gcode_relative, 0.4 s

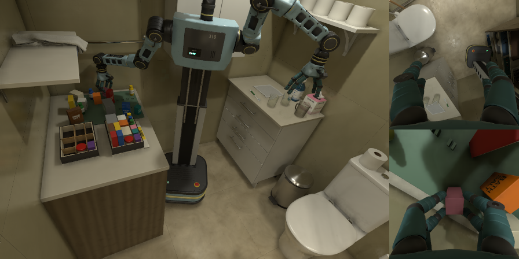R -148 -626 65, 0 0 -100, 88 -47 0, 28, tips 19 -21 131, 19 23 131, -19 23 131, -19 -22 131. L 325 465 459, 0 0 -100, 0 -100 0, 112, tips 19 66 131, 19 -66 131, -19 -66 131, -19 66 131. Base. Camera 1163 -89 863, -77 8 -64, 0 99 13

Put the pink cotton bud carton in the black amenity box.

T1 G91 G1 X32.8 Y4.2 Z47.7 A-2.2 B0.6 C-0.1 S13.4
